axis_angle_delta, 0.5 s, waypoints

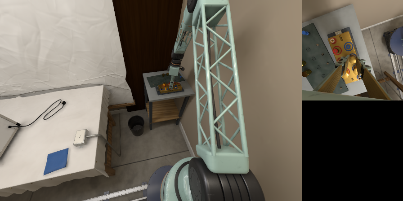R 846 -187 89, 0 0 -100, -89 46 0, 28. Camera 55 194 859, 63 -13 -77, -20 -98 0

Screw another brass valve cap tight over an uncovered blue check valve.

position: -0.1 0.0 0.0; rotation: 0.00 0.00 -1.00 47.0; gripper: 1.9
